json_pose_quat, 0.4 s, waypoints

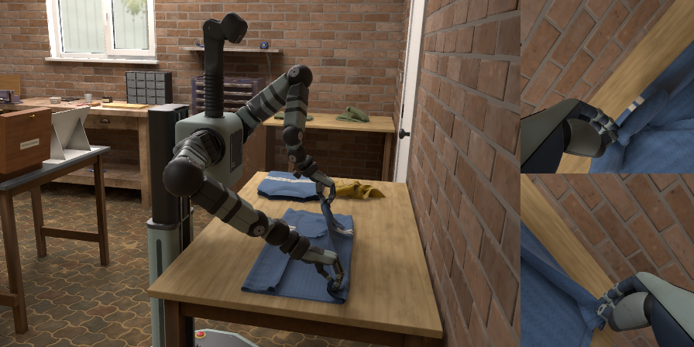R 493 -340 847, 36 1 -93, 93 2 36, 0, tips 15 39 102, 16 50 106, 3 44 103, -10 41 102. L 421 134 907, 7 1 -100, -99 -10 -7, 0, tips 14 -41 101, 20 -49 106, 3 -46 104, -10 -42 102. Base. Camera 552 -1478 1438, -22 94 -26, 97 23 2
{"right": {"position": [0.493, -0.340, 0.847], "rotation": [0.129, 0.687, 0.703, 0.130], "gripper": 0.000, "thumb": [0.015, 0.039, 0.102], "index": [0.016, 0.050, 0.106], "middle": [0.003, 0.044, 0.103], "ring": [-0.010, 0.041, 0.102]}, "left": {"position": [0.421, 0.134, 0.907], "rotation": [0.027, -0.743, 0.669, -0.022], "gripper": 0.000, "thumb": [0.014, -0.041, 0.101], "index": [0.020, -0.049, 0.106], "middle": [0.003, -0.046, 0.104], "ring": [-0.010, -0.042, 0.102]}, "base": [0.000, 0.000, 0.000]}

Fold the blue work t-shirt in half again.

{"right": {"position": [0.484, -0.340, 0.838], "rotation": [0.142, 0.684, 0.700, 0.145], "thumb": [0.017, 0.062, 0.088], "index": [0.017, 0.029, 0.096], "middle": [0.004, 0.037, 0.100]}, "left": {"position": [0.395, 0.134, 0.881], "rotation": [0.032, -0.764, 0.644, -0.022], "thumb": [0.017, -0.062, 0.089], "index": [0.017, -0.029, 0.097], "middle": [0.004, -0.039, 0.101]}}
